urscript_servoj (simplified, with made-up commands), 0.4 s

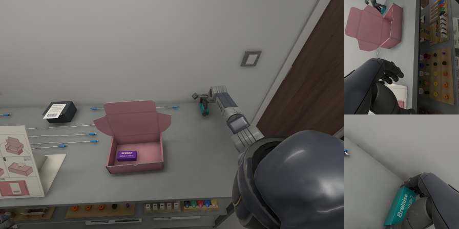R joints 54 56 -49 37 38 -46 1, 592 -578 872, 0 1 -100, 88 -47 0, 78, tips 17 1 125, 20 95 127, 4 93 125, -13 93 122, -28 94 107. L joints 99 51 -80 102 89 -80 -93, 403 348 982, 42 7 -91, -17 99 0, 67, tips 15 -6 124, 21 -87 125, 4 -87 125, -12 -88 121, -27 -88 109. Torso joints 659. Base. Head -32 45. Camera 102 -44 1523, 60 -37 -71, -53 -85 0
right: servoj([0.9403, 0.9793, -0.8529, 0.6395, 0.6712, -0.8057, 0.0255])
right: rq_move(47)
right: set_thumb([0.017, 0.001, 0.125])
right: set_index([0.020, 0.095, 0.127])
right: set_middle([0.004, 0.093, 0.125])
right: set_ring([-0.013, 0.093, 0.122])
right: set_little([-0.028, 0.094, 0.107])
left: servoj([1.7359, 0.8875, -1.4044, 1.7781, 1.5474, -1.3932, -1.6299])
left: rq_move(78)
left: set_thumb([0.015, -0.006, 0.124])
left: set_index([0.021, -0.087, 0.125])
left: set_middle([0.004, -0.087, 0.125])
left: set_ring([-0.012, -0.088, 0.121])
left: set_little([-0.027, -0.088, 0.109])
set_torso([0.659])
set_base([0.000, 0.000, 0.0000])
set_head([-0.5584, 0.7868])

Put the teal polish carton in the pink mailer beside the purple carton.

right: servoj([1.0323, 0.9689, -0.8550, 0.9323, 0.6011, -1.0262, 0.1307])
right: rq_move(85)
right: set_thumb([0.017, 0.047, 0.118])
right: set_index([0.020, 0.075, 0.129])
right: set_middle([0.004, 0.076, 0.123])
right: set_ring([-0.012, 0.085, 0.122])
left: servoj([1.7371, 0.8875, -1.4043, 1.7789, 1.5480, -1.3938, -1.6301])
left: set_little([-0.027, -0.090, 0.110])
set_base([0.000, 0.000, 0.0003])
